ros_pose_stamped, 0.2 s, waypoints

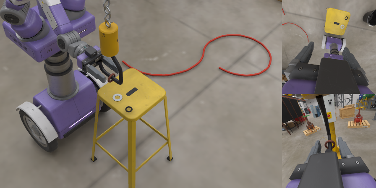R 689 -199 1128, 100 0 -7, 0 -100 0, 56. L 470 187 1197, 0 0 -100, 0 -100 0, 94. Camera 1388 -785 2036, -45 49 -74, 72 69 2
right_pose: {position: {x: 0.6891, y: -0.1990, z: 1.1278}, orientation: {x: 0.732, y: 0.002, z: 0.681, w: 0.000}}
right_gripper: {position: 0.0556}
left_pose: {position: {x: 0.4701, y: 0.1874, z: 1.1969}, orientation: {x: 1.000, y: 0.001, z: 0.001, w: 0.000}}
left_gripper: {position: 0.0940}

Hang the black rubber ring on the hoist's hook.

right_pose: {position: {x: 0.6721, y: -0.2000, z: 1.1278}, orientation: {x: 0.732, y: 0.002, z: 0.682, w: 0.000}}
